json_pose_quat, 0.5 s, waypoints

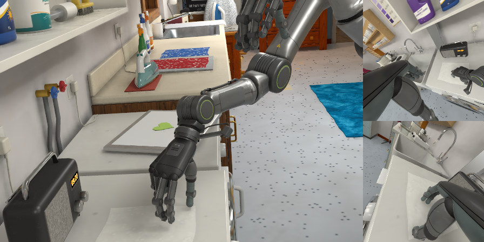R 842 -211 27, 9 3 -100, 96 26 10, 75, tips 18 9 148, 28 102 149, 7 102 149, -12 48 79, -25 46 71. L 707 -49 422, 0 0 -100, -100 0 0, 114, tips 18 13 147, 25 -124 148, 5 -124 149, -15 -125 145, -33 -123 122. Camera 1425 541 563, -60 -73 -32, -75 65 -8
{"right": {"position": [0.842, -0.211, 0.027], "rotation": [0.028, 0.606, 0.794, 0.039], "gripper": 0.075, "thumb": [0.018, 0.009, 0.148], "index": [0.028, 0.102, 0.149], "middle": [0.007, 0.102, 0.149], "ring": [-0.012, 0.048, 0.079], "little": [-0.025, 0.046, 0.071]}, "left": {"position": [0.707, -0.049, 0.422], "rotation": [0.000, 0.707, -0.707, -0.002], "gripper": 0.114, "thumb": [0.018, 0.013, 0.147], "index": [0.025, -0.124, 0.148], "middle": [0.005, -0.124, 0.149], "ring": [-0.015, -0.125, 0.145], "little": [-0.033, -0.123, 0.122]}}

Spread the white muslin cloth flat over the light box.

{"right": {"position": [0.819, -0.272, 0.019], "rotation": [0.027, 0.541, 0.839, 0.043], "ring": [-0.012, 0.048, 0.078]}, "left": {"rotation": [0.000, 0.707, -0.707, -0.001]}}
